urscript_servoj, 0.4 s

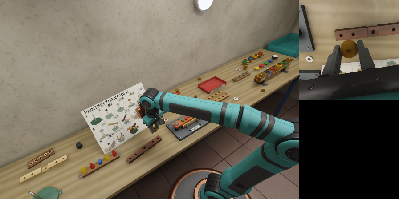R joints -82 -19 113 0 86 17, 115 393 150, -1 0 -100, -91 42 1, 31. Base. Camera -401 145 840, 69 34 -64, 36 -93 -11
servoj([-1.4310, -0.3378, 1.9764, 0.0072, 1.5019, 0.2936])
rq_move(183)
set_base([0.000, 0.000, 0.0000])

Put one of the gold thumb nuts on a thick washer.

servoj([-1.1590, -0.3989, 1.9995, -0.0002, 1.5428, -0.4513])
rq_move(255)
set_base([0.000, 0.000, 0.0001])
